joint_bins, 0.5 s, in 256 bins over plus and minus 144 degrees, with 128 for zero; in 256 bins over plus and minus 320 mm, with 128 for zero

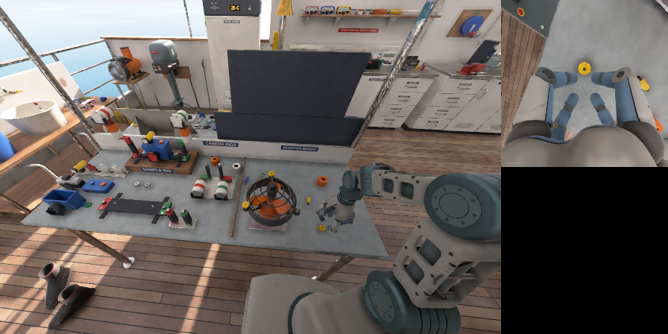R joints 66 -75 10 130 0 40 20, 416 -106 65, 0 0 -100, 98 -18 0, 40, tips 0 -30 158, 30 0 158, 0 29 158, -29 0 158. Torso joints 579. Base. Head 9 45. Camera 20 176 734, 70 11 -71, 16 -99 0

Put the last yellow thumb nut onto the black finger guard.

127 126 132 132 128 120 131 63 128 128 128 128 128 128 128 128 128 128 128 128 128 128 128 128 128 128
